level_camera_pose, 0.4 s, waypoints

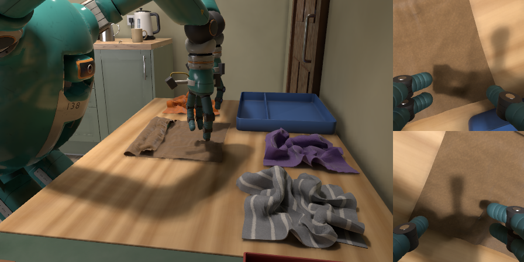R 9 255 765, 0 100 0, -30 0 95, 62, tips 0 -40 146, 12 37 147, -12 40 147. L 40 253 958, 0 100 0, 58 0 81, 55, tips 0 38 145, 12 -35 146, -12 -34 146. Base. Camera 318, 0 32 95, 100 1 0
R502564441500600500470500595062t500500500i500500500m500500500 L510563489500600500558500581055t500500500i500500500m500500500 B500500500

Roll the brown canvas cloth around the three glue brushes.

R506565439500600500491500600048t500507500i500493500m500492500 L514564491500600500539499592042t500491499i500506500m500506500
